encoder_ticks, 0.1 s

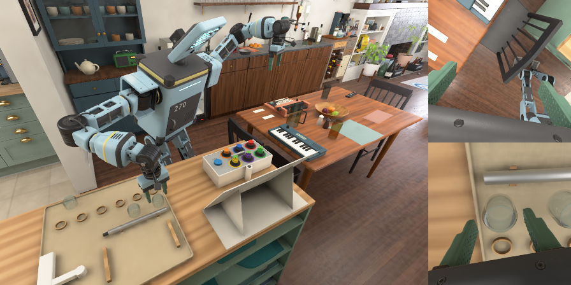R joints 88 89 -79 113 86 -82 39, 368 -485 60, 0 0 -100, -25 -97 0, 62. L joints 3 129 31 87 127 -100 16, 425 440 389, 0 0 -100, 0 -100 0, 110. Torso joints 464. Base. Camera 899 -830 756, -47 66 -58, 81 59 1
3054,3057,1152,3333,3026,1120,2489,62,2077,3515,2397,3035,3495,914,2234,110,464,0,0,2048

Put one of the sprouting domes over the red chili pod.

3026,3049,1136,3324,3006,1160,2492,62,2078,3514,2397,3035,3495,913,2234,110,464,0,0,2048
